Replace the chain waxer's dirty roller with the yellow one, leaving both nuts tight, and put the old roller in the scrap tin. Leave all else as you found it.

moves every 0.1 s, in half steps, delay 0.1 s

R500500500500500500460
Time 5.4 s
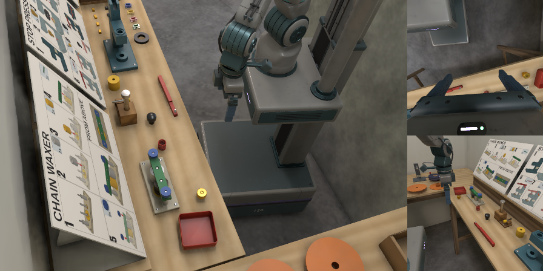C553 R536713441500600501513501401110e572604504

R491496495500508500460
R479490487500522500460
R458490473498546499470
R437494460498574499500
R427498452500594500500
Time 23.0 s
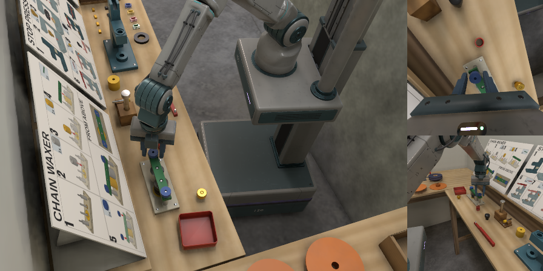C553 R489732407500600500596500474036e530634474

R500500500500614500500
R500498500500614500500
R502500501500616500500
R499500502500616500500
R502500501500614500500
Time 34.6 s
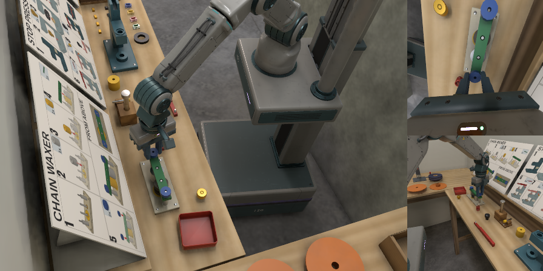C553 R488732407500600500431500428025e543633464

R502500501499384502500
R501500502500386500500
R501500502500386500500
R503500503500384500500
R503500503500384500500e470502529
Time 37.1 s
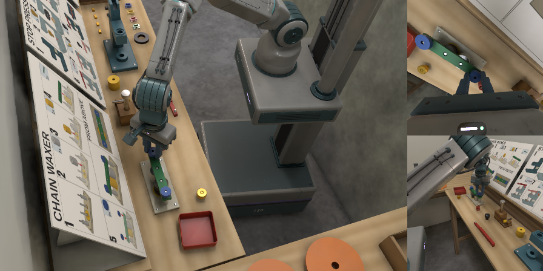C553 R489730406500600500410500544025e512647488

hold
R499486502500504500500
R503472505500512500500
R511472524499530502500
R523484547500552500500
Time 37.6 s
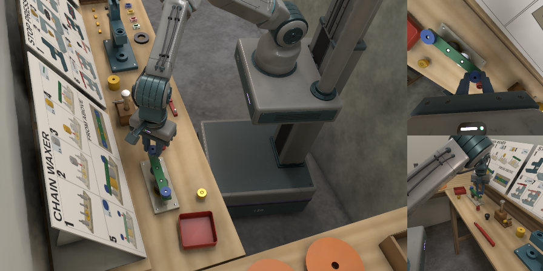C553 R489727407500600500411500545025e513644490

R530496566500576500500
R534506575501592498500
R535516576501602498500
R533522571501604498500
R529532561500600500500
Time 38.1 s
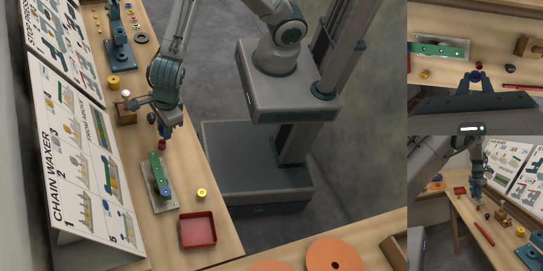C553 R497728425500600500466500594025e524628500

R524544551500594500500
R517556539501584498500
R513562527501572498500
R506560514502554501500
R503550505502536501500
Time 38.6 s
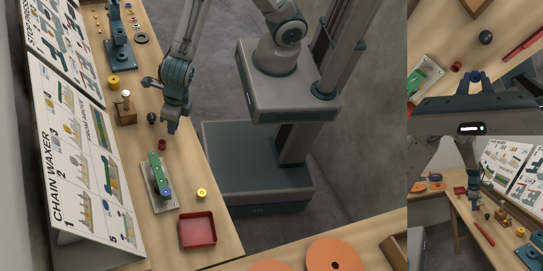C553 R502739435500600500535500594025e528625499

R500536500500518500500
R499524502
R499512502
R500504500500500500500
hold
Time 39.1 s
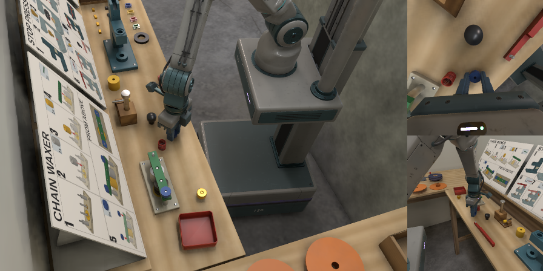C553 R502748436500600500551500586025e526628495

hold
R500504500500500500516
hold
hold
hold
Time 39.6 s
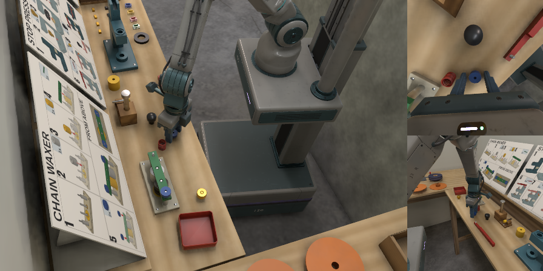C553 R502748436500600500551500586041e526628495

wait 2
R502482501500506500500
R502460499500520500500
R500438492499552502500
R499432483500584500500
R499438470498604499500
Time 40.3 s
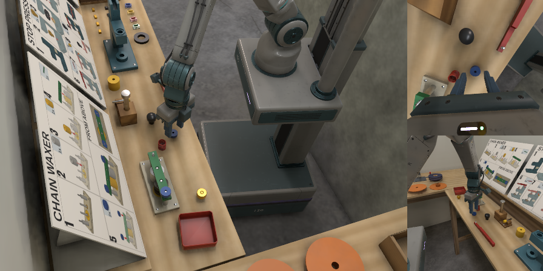C553 R502737435500600500577500563041e533622495

R499450462498612499500
R499462456501614498500
R498472451501614498500
R496480451500614500500
R496484453500614500500
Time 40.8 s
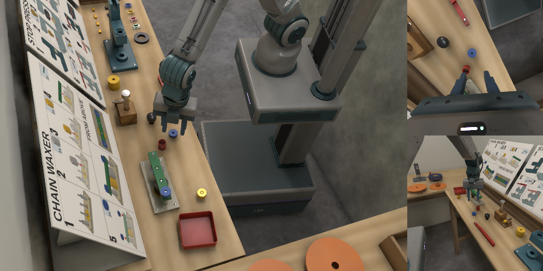C553 R501728423500600500595500467041e541620485

R498486453498614499500
R498490453499614498500
R498492451501612498500
R498494453500612500500
R498496453500614500500
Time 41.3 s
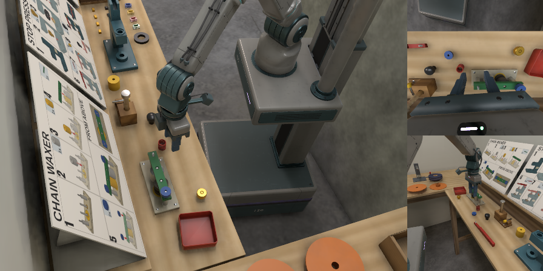C553 R501725411500600500522500402041e545624474

R498496453500614500500
R496498451500614500500
R498498451500614500500
R496498451498614499500
R497500449498614499500
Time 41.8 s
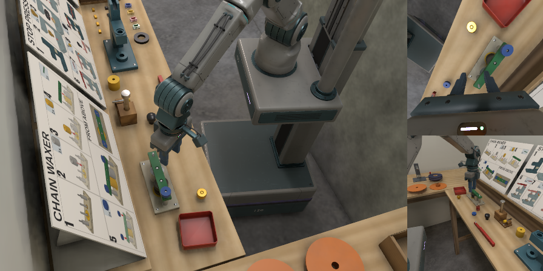C553 R500724398500600500428500431041e550630461

R497500447500614500500
R497500443500612500500
R496502438500612500500
R496506438501610498500
R497516447500596500500
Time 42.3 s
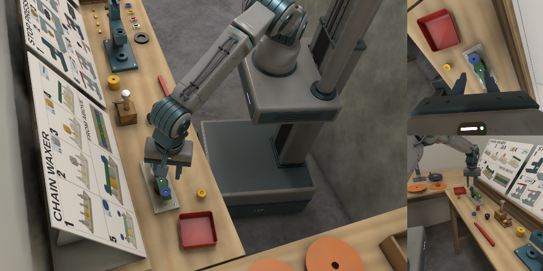C553 R499725383500600501403500525041e553642448

R497528461500576500500
R500536481498546499500e508532473
R498534493498520499500e510520482
R500520500
hold
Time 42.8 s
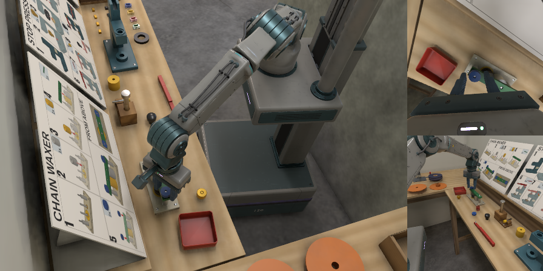C553 R498732378500600500419500559041e554650442

hold
hold
R500500500500500500460
hold
R498500501
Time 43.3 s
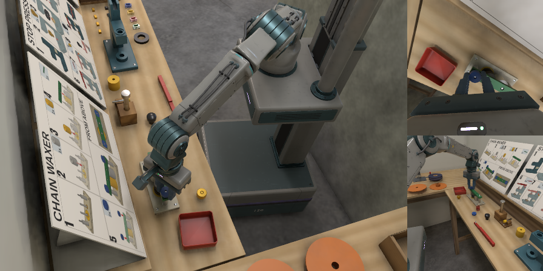C553 R499732378500600500419500559026e554650442

hold
R498500501500476500500
R498500501499432502500
R498500501499398502500
R499500502499386502500
R499500502499384502500
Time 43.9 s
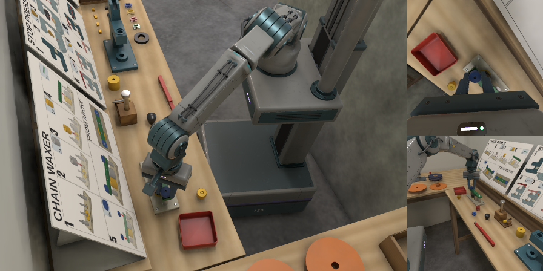C553 R498732378501600500401500511026e551649444

R499500502499384502500
R499500502499384502500
R499500502499386502500
R499500502499386502500
R499500502498384501500
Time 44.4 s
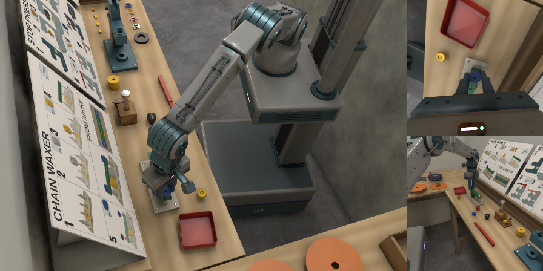C553 R498732377500600501440501420026e546648447

R501500502498384501500
R501500504500386500500
R501500504500386500500
R501500504500384500500
R501500504500384500500
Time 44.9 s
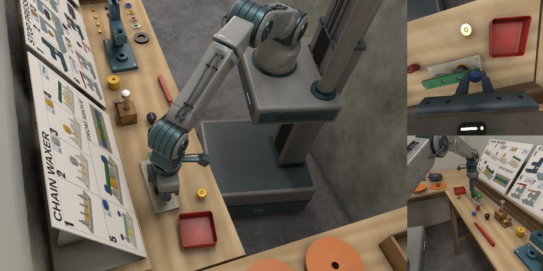C553 R498732377500600500538500407026e541648450

R500500506500384500500
R500500506500386500500
R498500506500386500500
R498500508501384502500
R498500508501384502500
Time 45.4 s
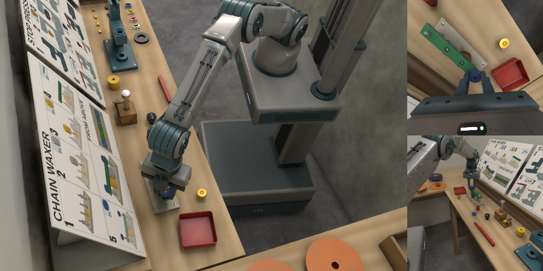C553 R499732377500600500599499485026e535649454

R498500508501386502500
R498500508501386502500
R496500507499384502500
R496500507499384502500
R496500507499386502500
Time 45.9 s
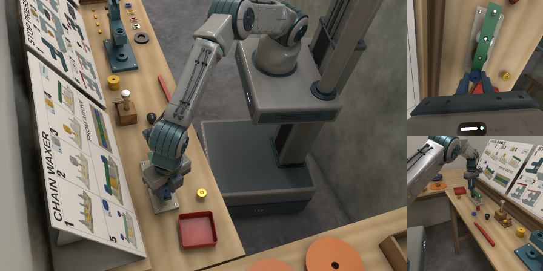C553 R499732377501600500563500578026e530651457

R496500507501386502500
R494500506499386502500
R494500506499386502500
R494500506499384502500
R494500506499384502500
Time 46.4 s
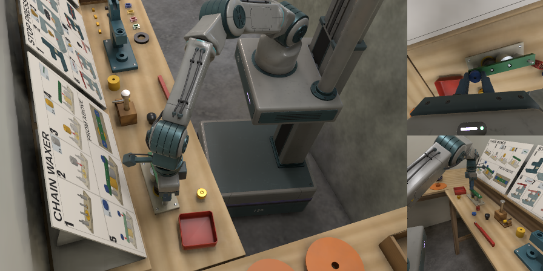C553 R499732377500600500466500594026e526654459

R494500505499398502500
R494500505500424500500
R494500505500442500500
R494500505500448500500e485512508
R494502506500452500500e468530515
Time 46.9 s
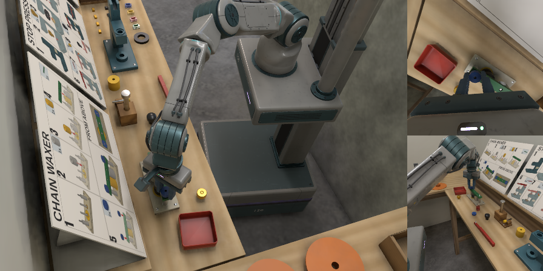C553 R499732377500600500411500545026e522657461

R494500506500472500500e473526515
Re485514508
hold
hold
R494500505502500501510
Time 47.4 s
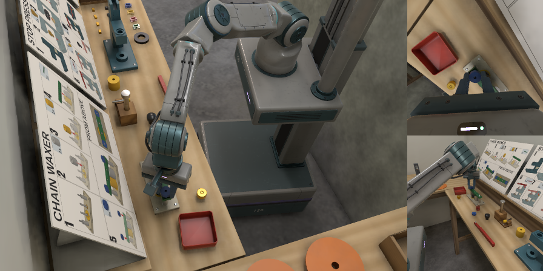C553 R499732377500600500404501528026e519660462

hold
hold
hold
R499500502500512500500
R502500501500552500500
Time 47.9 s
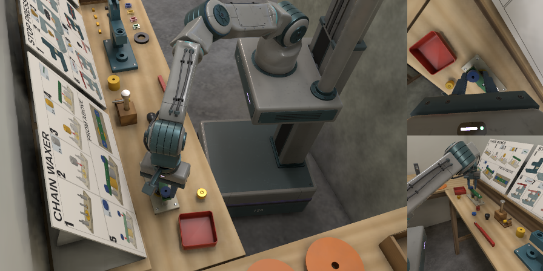C553 R498732378500600500404500528036e519660462

R501500498500592500500
R501500498500612500500
R500498500500614500500
R502498501500614500500
R500500500500614500500
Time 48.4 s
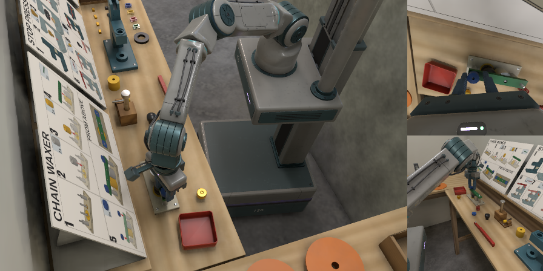C553 R498732378500600500458500591036e523656461

R499500502500616500500
R499500502501616498500e512490493
R500498500501616498500
R500500500500614500500
R502498499500614500500
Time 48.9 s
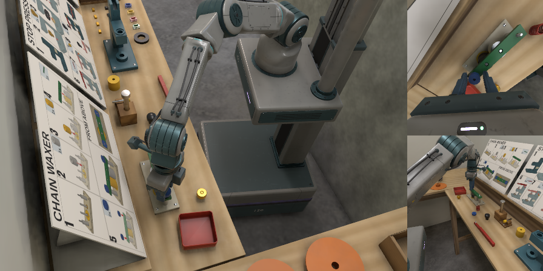C553 R498732378500600500557500582036e527653459

R502498501500614500500
R500500500501616498500
R500500500501616498500
R500498500501614498500
R500498500500614500500
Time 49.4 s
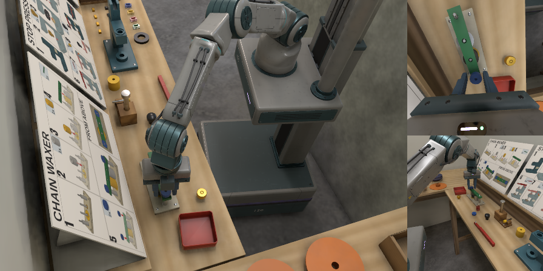C553 R498732378500600500600500503036e531650456

R500500500500614500500
R500500500500616500500
R500500500501616498500
R502500501501614498500e513498491
R502500501501614498500
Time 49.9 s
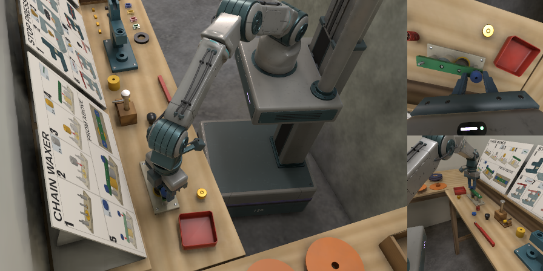C553 R498732378500600500545500411036e537648453

R499498502500614500500
R500498500500614500500
R500500500500616500500
R500502500501616498500
R500500500501614498500
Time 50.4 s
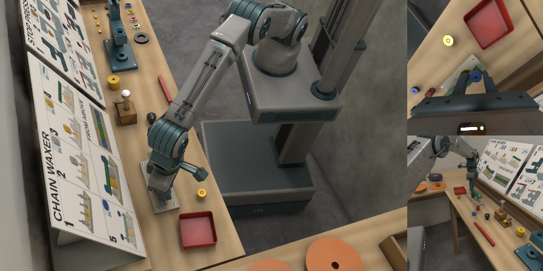C553 R498732378500600500446500416036e543648449

R500500500500614500500
R500500500500614500500
R502500501500616500500
R502500501501608498500
R500500500500584500500
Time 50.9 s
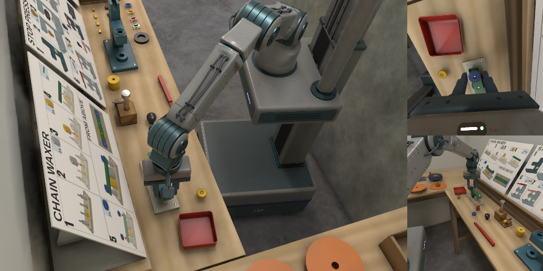C553 R498732378500600500400500493036e547648447

R498500499500558500500
R500500500500546500500
R499500502500542500500
R502500501501540498500e527510481
R502500501500528500500e532512476
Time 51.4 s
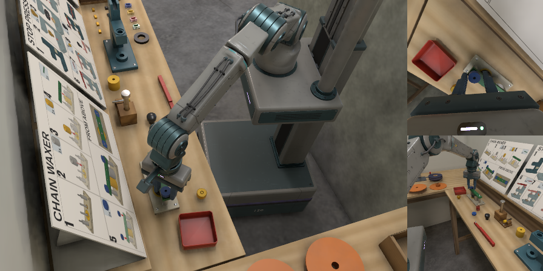C553 R498732378500600500414500551036e552649444

hold
hold
R498498501500500500500
hold
R500500500500500500464
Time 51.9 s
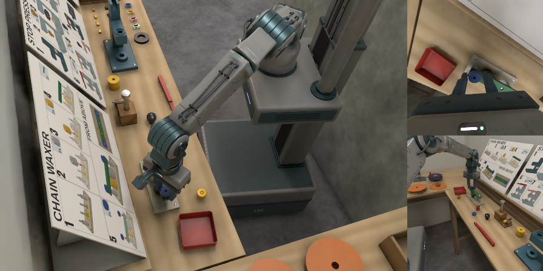C553 R498732378500600500419500559036e554650442

hold
hold
hold
R499500502500496500500
R499500502500462500500
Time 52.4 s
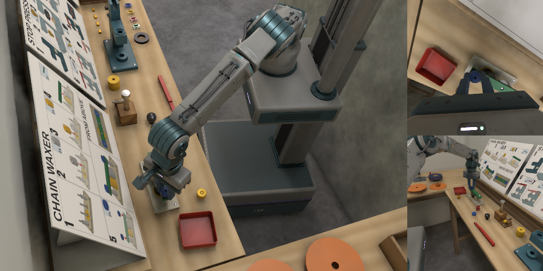C553 R498732377500600500419500559025e554650442

R499500502500420500500
R499500502499392502500
R499500502499386502500
R500500500499384502500
R500500500499384502500
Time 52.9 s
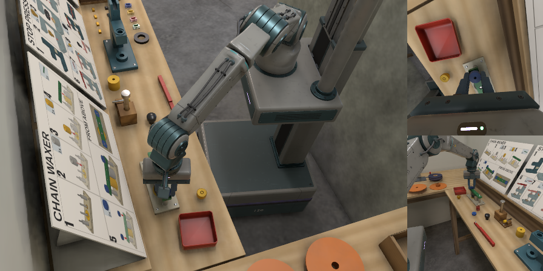C553 R498732377500600500403500475025e550649445

R500500500499384502500
R499500502499384502500
R499500502498384501500
R499500502498386501500
R499500502498386501500
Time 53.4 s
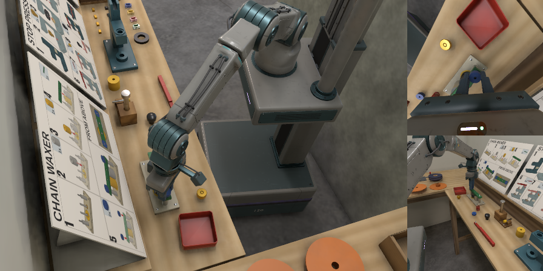C553 R498732377500600500473500404025e545648448

R499500502499384502500
R501500502500384500500
R501500502500386500500
R501500502500386500500
R501500502500384500500
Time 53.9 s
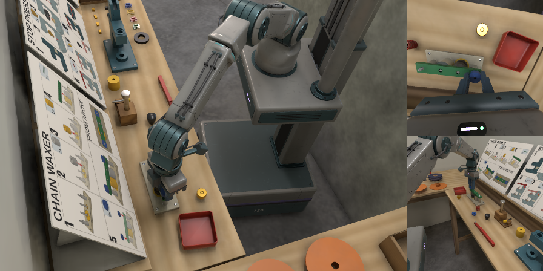C553 R498732377500600500569500427025e539648451

R501500502499384502500
R499500502499384502500
R499500502499386502500
R499500502500386500500
R499500502500386500500
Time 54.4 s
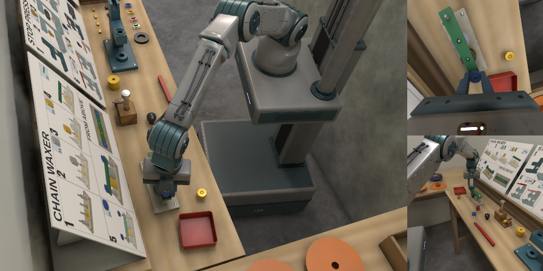C553 R499732377500600500597500522025e534650454

R499500502499384502500
R499500502499384502500
R499500502499386502500
R499500502499386502500
R499500502498384501500
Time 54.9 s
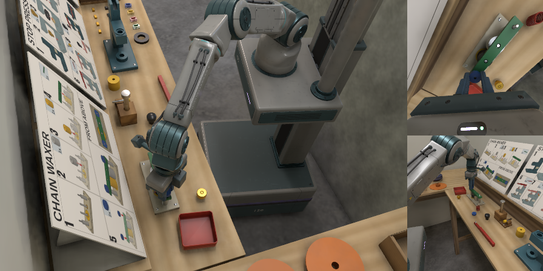C553 R499732377500600501531499595025e529652457

R499500502498384501500
R498500501498386499500
R498500501498386499500
R498500501498386499500
R498500499498404499500
